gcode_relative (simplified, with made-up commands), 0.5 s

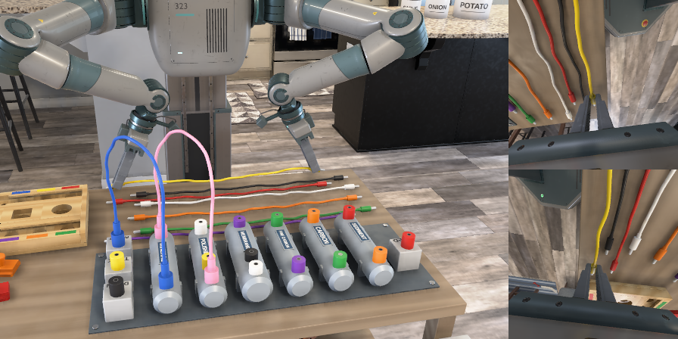R 368 -263 37, 0 -41 -91, 100 1 -1, 13. L 364 286 38, -1 42 -91, -100 -1 0, 13. Base. Camera 1650 -176 692, -88 19 -44, 21 98 2

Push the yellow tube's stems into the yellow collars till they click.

T1 G91 G1 X41.1 Y-6.8 Z60.0 A31.9 B0.6 C-0.8 S0.2
T2 G91 G1 X35.8 Y-26.6 Z60.5 A-32.0 B-0.1 C0.5 S0.4
